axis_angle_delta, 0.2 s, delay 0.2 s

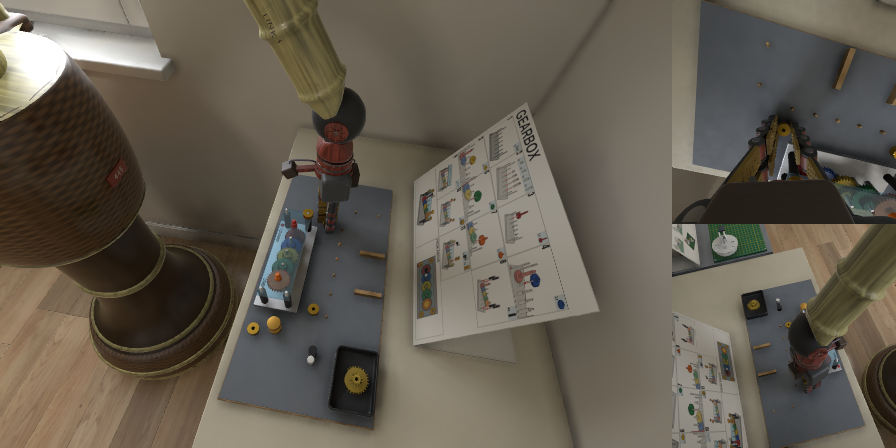R 647 -11 32, -1 0 -100, 22 -98 0, 20. Base. Camera 661 -419 606, 0 57 -82, 99 8 6

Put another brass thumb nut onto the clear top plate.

position: 0.0 0.0 0.8; rotation: 0.60 -0.80 -0.08 0.1; gripper: 1.2
base: 0.0 0.0 0.0
